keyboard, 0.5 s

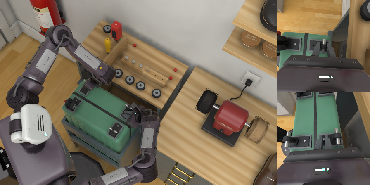R -18 1641 611, -61 70 37, 52 0 85, 8. L -227 1625 789, -43 86 27, 53 0 85, 23. Base. Camera 2448, 3 91 41, 100 -3 0

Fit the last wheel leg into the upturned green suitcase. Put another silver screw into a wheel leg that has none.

R> d1 z12 L> a2 z14
